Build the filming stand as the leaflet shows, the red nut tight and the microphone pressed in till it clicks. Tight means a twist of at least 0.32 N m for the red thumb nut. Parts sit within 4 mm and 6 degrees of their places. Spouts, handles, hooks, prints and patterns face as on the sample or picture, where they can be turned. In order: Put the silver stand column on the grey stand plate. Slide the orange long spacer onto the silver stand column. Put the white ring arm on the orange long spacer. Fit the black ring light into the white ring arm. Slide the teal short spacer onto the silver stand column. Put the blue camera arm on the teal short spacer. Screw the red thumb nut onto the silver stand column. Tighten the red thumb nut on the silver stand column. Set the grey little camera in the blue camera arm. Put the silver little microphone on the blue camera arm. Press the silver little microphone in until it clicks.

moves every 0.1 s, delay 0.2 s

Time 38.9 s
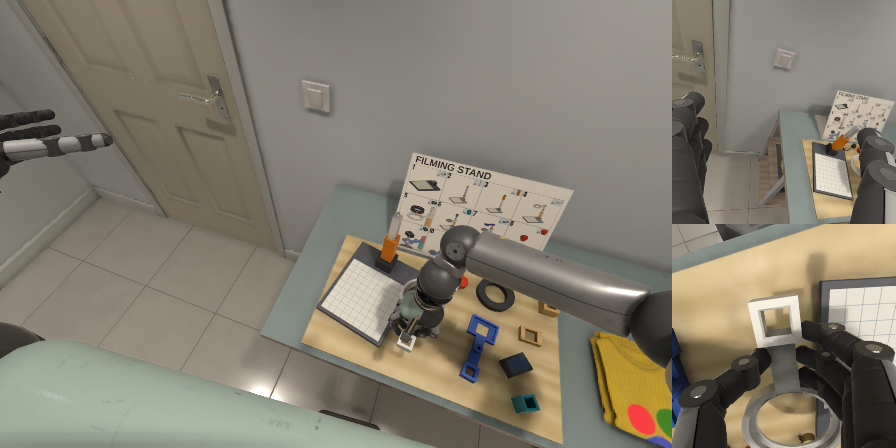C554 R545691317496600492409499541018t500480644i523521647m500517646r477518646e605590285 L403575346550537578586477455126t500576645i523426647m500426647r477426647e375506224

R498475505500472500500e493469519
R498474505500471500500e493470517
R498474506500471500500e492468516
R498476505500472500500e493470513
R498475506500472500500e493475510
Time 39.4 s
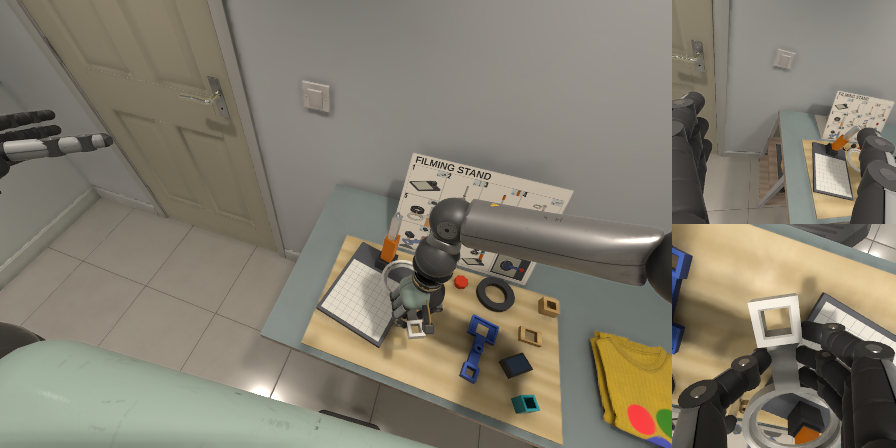C554 R544678320501600492401499486018t500480644i523521647m500517646r477518646e602573295 L403575346550537578586477455126t500576645i523426647m500426647r477426647e375506224

R498475505500472500500e494478508
R497475507501472500500e492472509
R498476507501472500500e489467510
R497476508500472500500e490472507
R497477509500472501500e493478505
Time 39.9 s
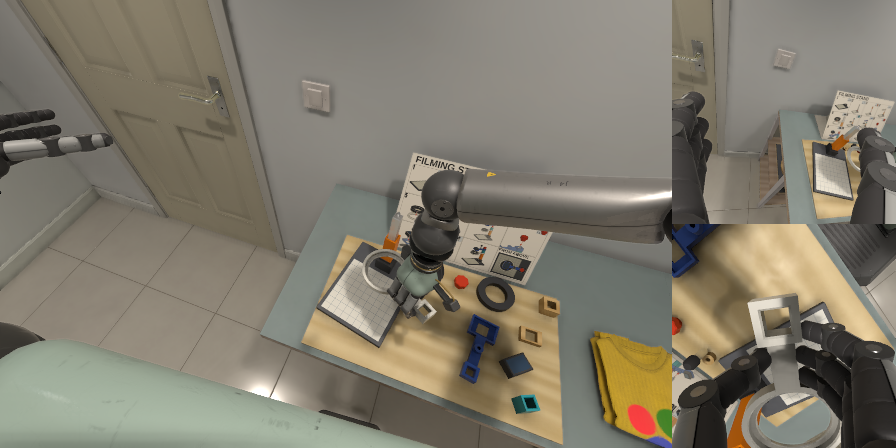C554 R543664324505600494422500437018t500480644i523521647m500517646r477518646e598557300 L403575346550537578586477455126t500576645i523426647m500426647r477426647e376506223

R497478510500472501500e494479504
R497477511501471500500
R497478512501471500500
R496479513500472500500
R496480515500472500500
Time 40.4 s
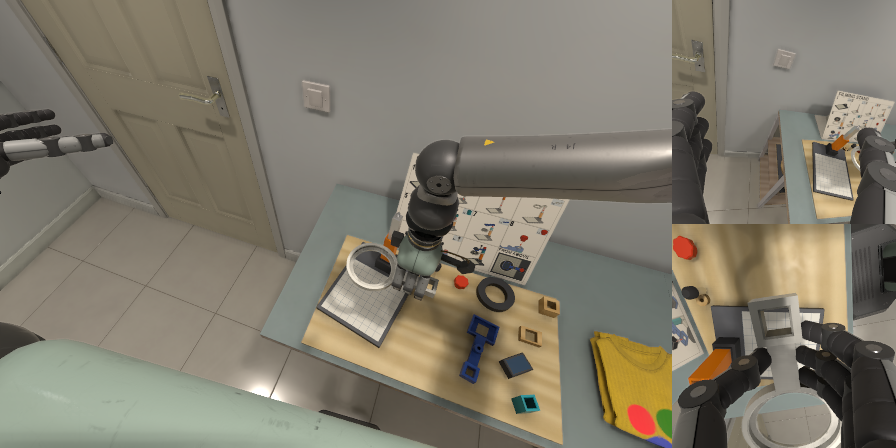C554 R541652330507600497466500406018t500480644i523521647m500517646r477518646e594546302 L403575346550537578586477455126t500576645i523426647m500426647r477426647e376506224

R496482516501472501500
R495484517501472501500
R495485518501472500500
R496487519501471500500e483484503
R495489519500471500500e483486503
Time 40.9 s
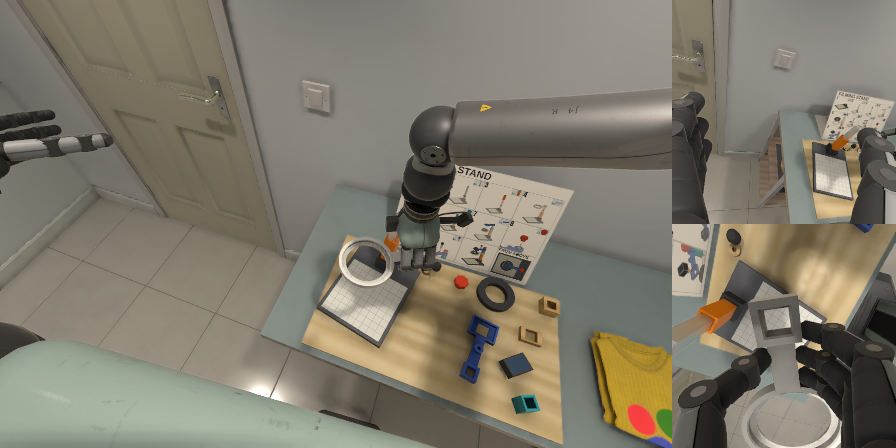C554 R538643340507600501520500402018t500480644i523521647m500517646r477518646e588537303 L403575346550537578586477455126t500576645i523426647m500426647r477426647e376506224

R495490521501471500500e486493503
R494492522501472500500e488498503
R494494524500474500500
R494496526501477500500
R494503523501484501500
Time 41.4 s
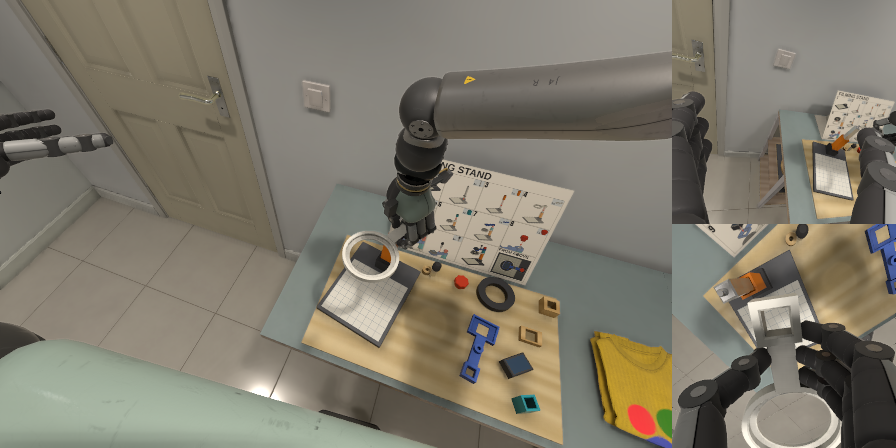C554 R535638352506600505568500426018t500480644i523521647m500517646r477518646e580533305 L403575346550537578586477455126t500576645i523426647m500426647r477426647e376506223

R495509518500491501500
R498512510
R500510502
R501506499501500500500t500519492i500486495
hold
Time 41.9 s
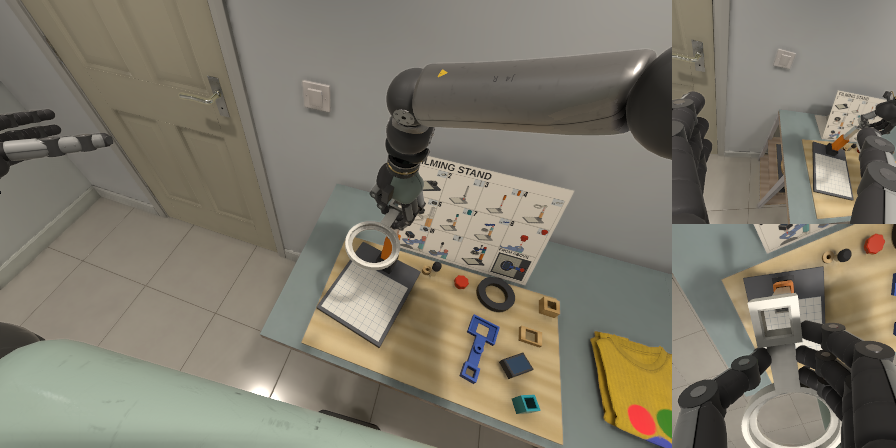C554 R532641362504600506582500442018t500480644i523521647m500517646r477518646e574536307 L403575346550537578586477455126t500576645i523426647m500426647r477426647e376506223

hold
hold
R503502498499501499500
R506505498499501498500
R505510498499500498500
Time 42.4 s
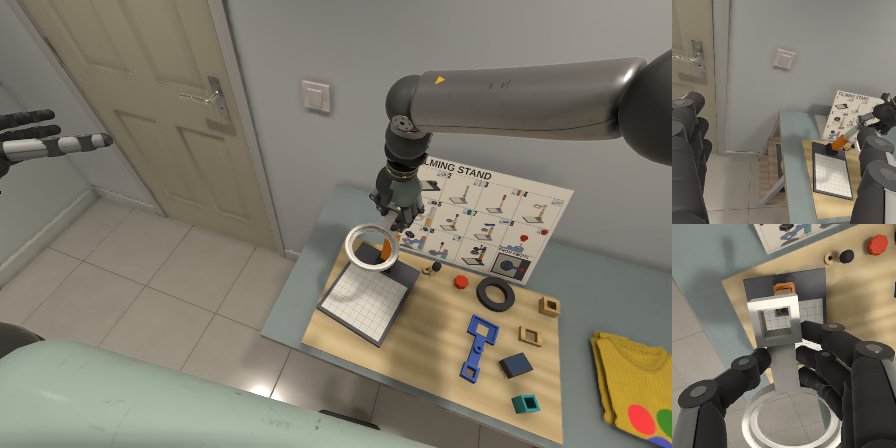C554 R532643362504600506582500442018t500480644i523521647m500516646r477518646e573537307 L403575346550537578586477455126t500576645i523426647m500426647r477426647e376506223

R502512498
R501512498
R501510498
R501511498
R501514498
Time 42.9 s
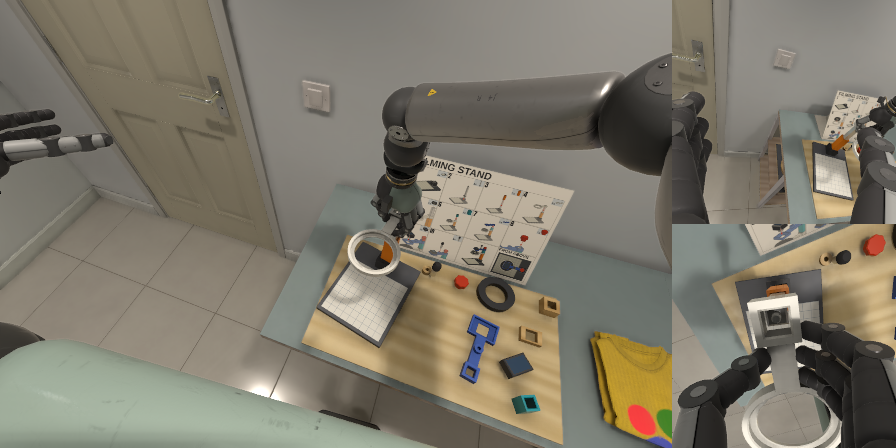C554 R534649362507600505581497442018t500480644i523521647m500517646r477518646e571541308 L403575346550537578586477455126t500576645i523426647m500426647r477426647e376506223

R501520499
R501526499
R501529498
R501528498
R500521499e495522500
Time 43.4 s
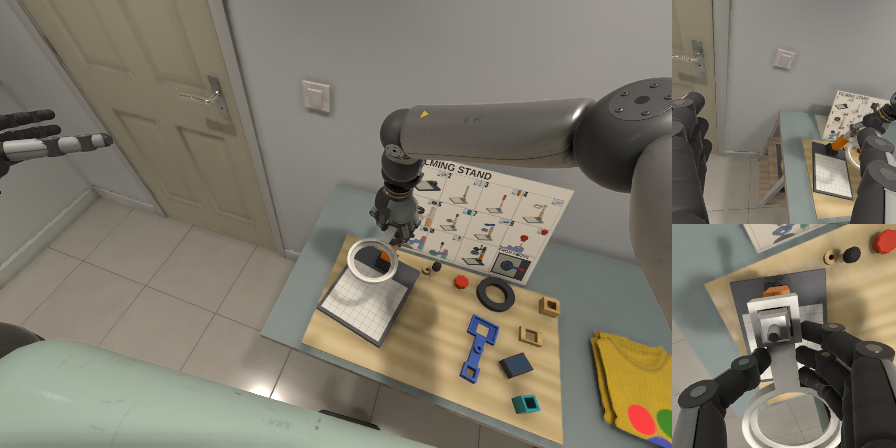C554 R534660362507600505581497442018t500480644i523521646m500516646r477518646e569550309 L403575346550537578586477455126t500576645i523426647m500426647r477426647e376506223

R501514498e497518501
R502510498500501500500e497514500
R501507498e495509501
hold
hold
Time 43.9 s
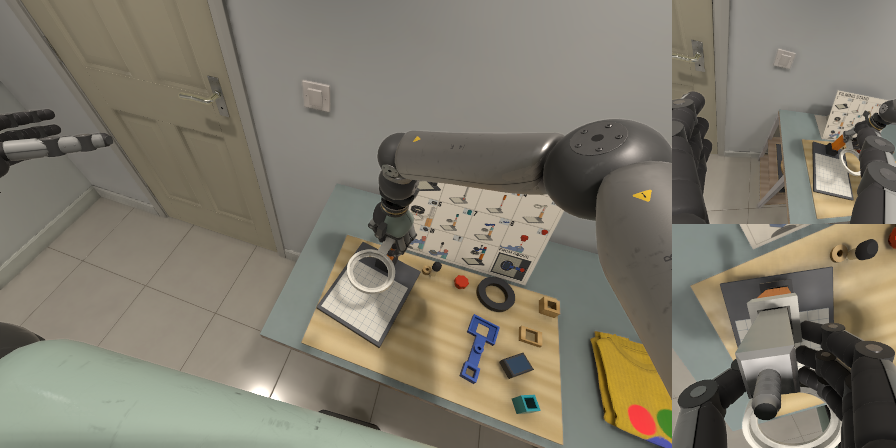C554 R533670362507600505581497442018t500480644i523521646m500516646r477518646e567558308 L403575346550537578586477455126t500576645i523426647m500426647r477426647e376506223

hold
hold
Rt500514496i500495499m500492498r500496499
Rt500501502i500507503m500508503r500514504
R501500498t500473507i500548502m500527505r500546503
Rt500453503i500573488m500549502r500568492
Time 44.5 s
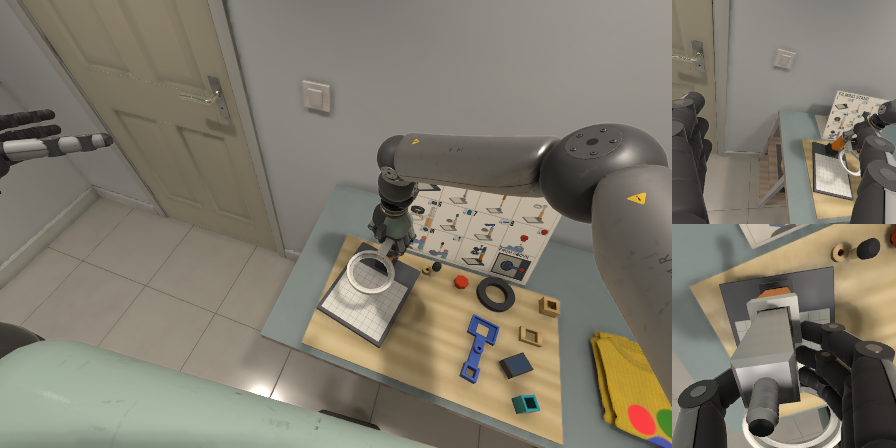C554 R533670362507600505581497441019t500480645i523521647m500517647r477519646e568558308 L403575346550537578586477455126t500576645i523426647m500426647r477426647e376506223

R501500499t500450499i500568480m500545498r500562485
Rt500463494m500531495
Rt500481495i500517488m500516495r500516490
Rt500490497i500507494r500508494
Rt500494498m500504499r500507494
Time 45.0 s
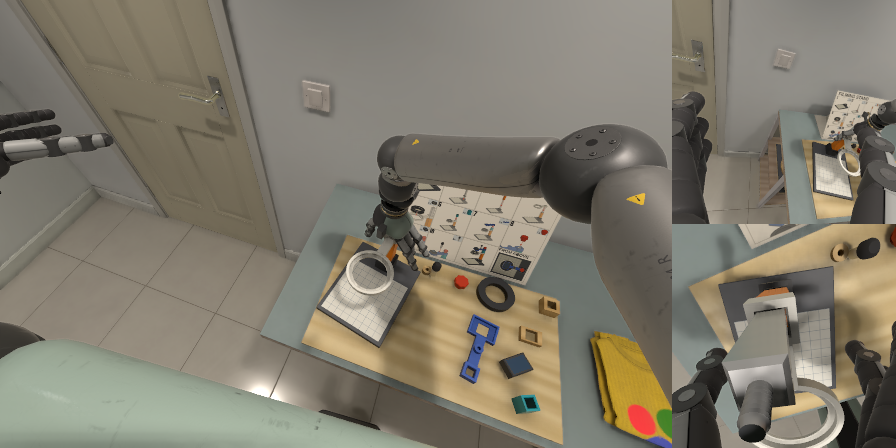C554 R533671362507600505581497441119t500431648i523598633m500568648r477593637e567558308 L403575346550537578586477455126t500576645i523426647m500426647r477426647e376506223

R501496498r500507494
R500492498t500499499i500502498
R499484497
R497475495r500504496
R494470493499503501500t500503500i500502498m500496500
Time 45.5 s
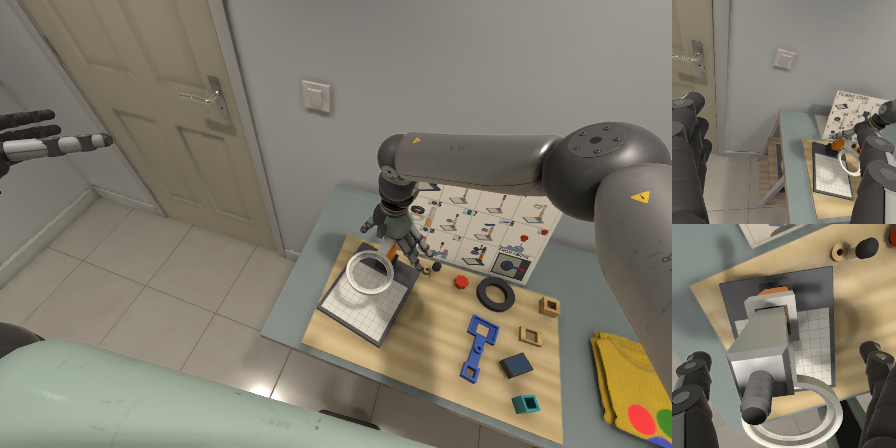C554 R533669362507600505581497441126t500425645i523601631m500574647r477599632e569556308 L403575346550537578586477455126t500576645i523426647m500426647r477426647e376506223

R488471490498508504500t500505500m500495500r500503497
R481474488497515508500t500505500m500495500
R474480487495522511500t500503501i500502498m500496501
R469484485494526513500t500510503i500499500m500484504r500501499
R467486484493529515500t500500501i500502498m500499500r500504496
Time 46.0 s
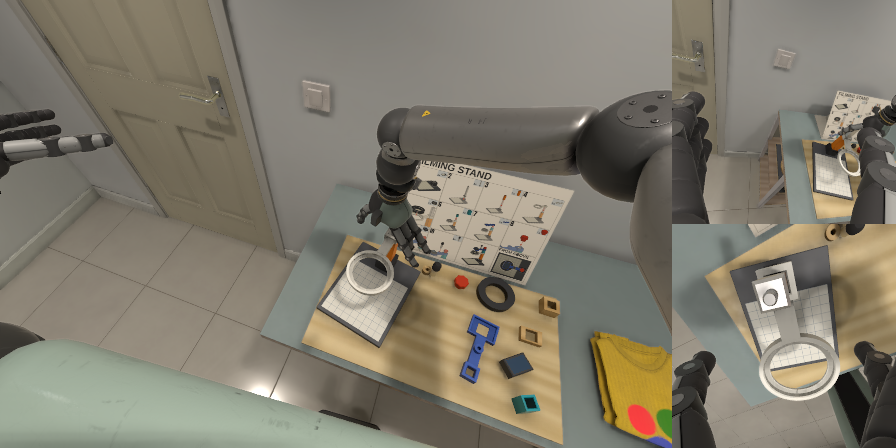C554 R526654357499600501570502429121t500430645i523601631m500569647r477599633e574549308 L403575346550537578586477455126t500576645i523426647m500426647r477426647e376506223

R469486486492530515500t500507502i500501499m500489502r500502498
R473487489492530514500t500496498i500505496m500507497r500505496
R476486491491530513500t500501500i500504497m500498500r500504496
R480485493490530513500t500496498m500508498
R484485496489530512500i500502498r500504496
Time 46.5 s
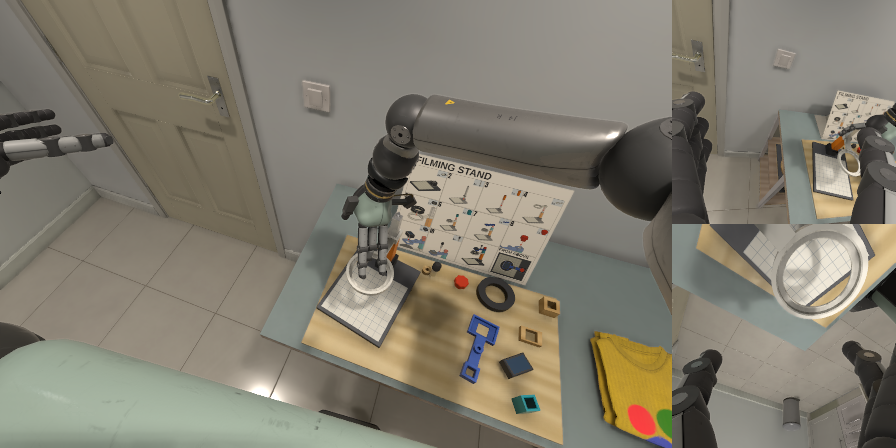C554 R508647350472596496520502402111t500433647i523599632m500562648r477599633e584557306 L403575346551537578586477455126t500576645i523426647m500426647r477426647e376506223

R488485498488529512500r500504496
R491486500487529512500i500501499r500504496
R494488501487529511500
R498489502486529511500
R502491503486529511500e517518488
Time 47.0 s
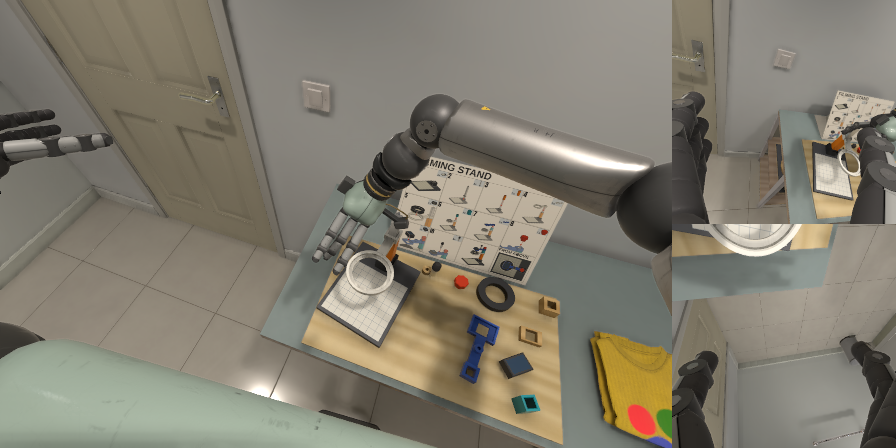C554 R499639349449586498466478409119t500431645i523602629m500567647r477598633e593568301 L403575346550537578586477455126t500576645i523426647m500426647r477426647e376506223

R506493504486528511500r500504496e518518486
R509495505485529511500r500506494e517519485
R513497506484529510500
R516499506484528510500
R519502506484527511500r500504496
